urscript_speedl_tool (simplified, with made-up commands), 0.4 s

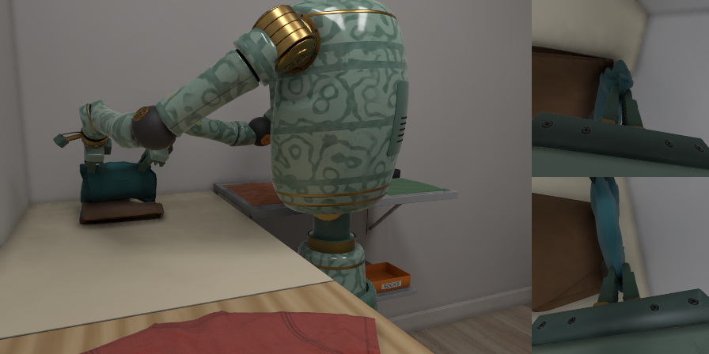R -373 182 1252, -58 67 46, -26 -70 67, 8. L -506 180 1200, -37 71 60, -26 -70 66, 7. Base. Camera 1125, 0 17 99, 100 0 0

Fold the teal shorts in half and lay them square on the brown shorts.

right: speedl(in_tool([0.003, -0.068, -0.006, 0.00, 0.00, 0.00]), a=5)
right: rq_move(242)
left: speedl(in_tool([0.002, -0.067, -0.006, 0.00, 0.00, 0.00]), a=5)
left: rq_move(245)
set_base([0.000, 0.000, 0.000])
